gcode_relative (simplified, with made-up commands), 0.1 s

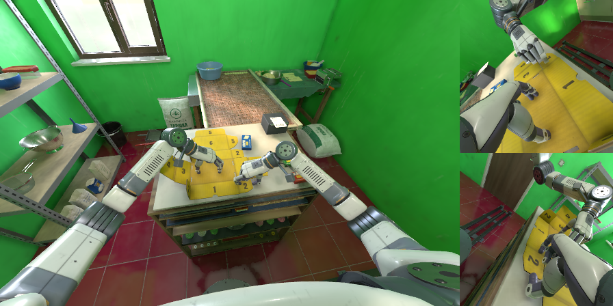R 468 -132 14, 0 19 -98, 1 98 19, 29, tips 16 17 107, 16 77 107, 6 44 74, -10 40 66, -22 39 60. L 556 17 29, 2 -1 -100, 2 100 -1, 76, tips 15 -1 124, 24 -92 125, 7 -90 125, -10 -40 66, -22 -39 59. Base. Head -9 46. Camera 124 -12 574, 69 -10 -71, -15 -99 0

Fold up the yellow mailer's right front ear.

T1 G91 G1 X-0.3 Y0.5 Z2.8 A1.3 B-0.1 C0.0 S27.9
T2 G91 G1 X0.0 Y0.0 Z0.0 A0.0 B0.0 C0.0 S73.6
T2 M100 (middle) -0.7 -1.7 0.0
